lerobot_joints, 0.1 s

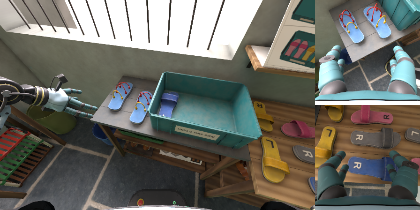R joints -26 31 91 91 63 -95 35, 168 -711 146, 62 -17 -77, -19 -98 6, 97, tips 18 -56 131, 19 56 131, -19 56 131, -19 -56 131. L joints -3 57 20 124 -100 83 -110, 455 311 214, 48 -40 -78, -68 -73 -4, 112, tips 19 66 131, 19 -66 131, -19 -66 131, -19 66 131. Torso joints 660. Base. Head 0 50. Camera 128 0 596, 64 0 -77, 0 -100 0
{"right_j1.pos": -25.9, "right_j2.pos": 31.1, "right_j3.pos": 90.5, "right_j4.pos": 91.1, "right_j5.pos": 63.3, "right_j6.pos": -95.3, "right_j7.pos": 34.8, "right_grip.pos": 86, "right_thumb_x.pos": 18.3, "right_thumb_y.pos": -56.4, "right_thumb_z.pos": 131.0, "right_index_x.pos": 18.6, "right_index_y.pos": 56.4, "right_index_z.pos": 130.7, "right_middle_x.pos": -18.6, "right_middle_y.pos": 56.4, "right_middle_z.pos": 131.1, "right_ring_x.pos": -18.6, "right_ring_y.pos": -56.1, "right_ring_z.pos": 131.4, "left_j1.pos": -3.4, "left_j2.pos": 57.0, "left_j3.pos": 20.0, "left_j4.pos": 123.8, "left_j5.pos": -100.3, "left_j6.pos": 82.8, "left_j7.pos": -110.3, "left_grip.pos": 100, "left_thumb_x.pos": 18.6, "left_thumb_y.pos": 66.1, "left_thumb_z.pos": 131.1, "left_index_x.pos": 18.6, "left_index_y.pos": -66.1, "left_index_z.pos": 131.0, "left_middle_x.pos": -18.6, "left_middle_y.pos": -66.1, "left_middle_z.pos": 131.0, "left_ring_x.pos": -18.6, "left_ring_y.pos": 66.1, "left_ring_z.pos": 131.0, "t1.pos": 660.4, "forward.pos": 0.0, "left.pos": 0.0, "turn_left.pos": 0.0, "pan.pos": 0.1, "tilt.pos": 50.1}

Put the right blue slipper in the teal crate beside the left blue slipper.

{"right_j1.pos": -29.4, "right_j2.pos": 36.7, "right_j3.pos": 95.1, "right_j4.pos": 74.8, "right_j5.pos": 61.8, "right_j6.pos": -93.1, "right_j7.pos": 28.2, "right_grip.pos": 87, "right_thumb_x.pos": 18.4, "right_thumb_y.pos": -56.2, "right_thumb_z.pos": 130.3, "right_index_x.pos": 18.6, "right_index_y.pos": 56.7, "right_index_z.pos": 130.7, "right_middle_x.pos": -18.6, "right_middle_y.pos": 56.5, "right_middle_z.pos": 130.4, "right_ring_x.pos": -18.6, "right_ring_y.pos": -56.4, "right_ring_z.pos": 131.3, "left_j1.pos": -3.3, "left_j2.pos": 57.1, "left_j3.pos": 19.9, "left_j4.pos": 123.9, "left_j5.pos": -100.4, "left_j6.pos": 82.8, "left_j7.pos": -110.2, "left_grip.pos": 100, "left_thumb_x.pos": 18.6, "left_thumb_y.pos": 66.1, "left_thumb_z.pos": 131.0, "left_index_x.pos": 18.6, "left_index_y.pos": -66.2, "left_index_z.pos": 131.0, "left_middle_x.pos": -18.6, "left_middle_y.pos": -66.2, "left_middle_z.pos": 131.0, "left_ring_x.pos": -18.6, "left_ring_y.pos": 66.2, "left_ring_z.pos": 131.0, "t1.pos": 660.4, "forward.pos": 0.0, "left.pos": 0.0, "turn_left.pos": 0.0, "pan.pos": 0.1, "tilt.pos": 50.1}
